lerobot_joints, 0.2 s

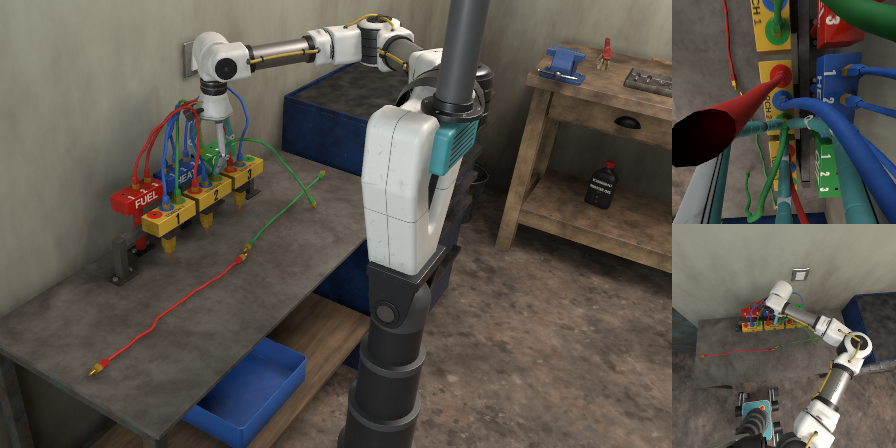R joints 86 48 -93 101 85 -84 88, 602 -246 173, 1 -1 -100, 82 -57 1, 7, tips 0 -8 196, 8 6 198, -10 6 198. Torso joints 438. Base. Camera -289 876 929, 38 -76 -53, -87 -49 8
{"j1.pos": 86.2, "j2.pos": 47.5, "j3.pos": -93.4, "j4.pos": 100.5, "j5.pos": 84.9, "j6.pos": -84.1, "j7.pos": 87.9, "grip.pos": 4, "thumb_x.pos": 0.0, "thumb_y.pos": -8.0, "thumb_z.pos": 196.5, "index_x.pos": 7.6, "index_y.pos": 6.3, "index_z.pos": 197.8, "middle_x.pos": -10.1, "middle_y.pos": 6.1, "middle_z.pos": 198.2, "t1.pos": 438.1, "forward.pos": 0.0, "left.pos": 0.0, "turn_left.pos": 0.0}

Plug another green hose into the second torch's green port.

{"j1.pos": 85.1, "j2.pos": 47.7, "j3.pos": -93.6, "j4.pos": 100.2, "j5.pos": 84.6, "j6.pos": -82.9, "j7.pos": 87.4, "grip.pos": 29, "thumb_x.pos": 0.0, "thumb_y.pos": 22.6, "thumb_z.pos": 182.0, "index_x.pos": -31.4, "index_y.pos": -18.3, "index_z.pos": 173.8, "middle_x.pos": 31.0, "middle_y.pos": -18.1, "middle_z.pos": 174.0, "t1.pos": 438.1, "forward.pos": -0.1, "left.pos": 0.0, "turn_left.pos": 0.0}
